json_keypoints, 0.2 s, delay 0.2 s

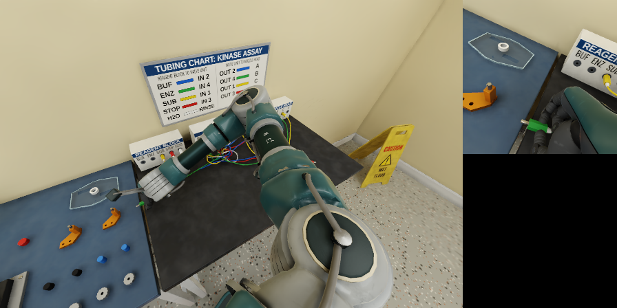R 535 -90 23, 4 32 -95, 95 -30 -7, 0, tips 16 36 105, 19 57 106, 6 45 62, -10 43 55, -22 42 51. Base. Head -49 46. Camera 106 -66 595, 45 -52 -72, -76 -65 0
{"arm": {"points": [530.3, -128.0, 136.1, 525.3, -86.5, 23.2, 544.4, -92.6, 21.9], "thumb": [16.2, 36.2, 105.0], "index": [18.6, 57.3, 106.4], "middle": [6.2, 45.2, 62.3], "ring": [-9.8, 43.2, 55.2], "little": [-21.8, 41.7, 50.8]}, "base": [0.0, 0.0, 0.000], "head": [-0.858, 0.803]}

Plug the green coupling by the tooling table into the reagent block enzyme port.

{"arm": {"points": [530.5, -121.9, 136.7, 525.3, -80.4, 23.8, 544.3, -86.4, 22.5], "thumb": [20.4, 54.3, 94.0], "index": [22.3, 39.9, 95.3], "middle": [6.2, 45.3, 62.0], "ring": [-10.8, 42.9, 55.4], "little": [-21.4, 41.7, 51.0]}, "base": [-0.1, 0.1, 0.000], "head": [-0.857, 0.803]}
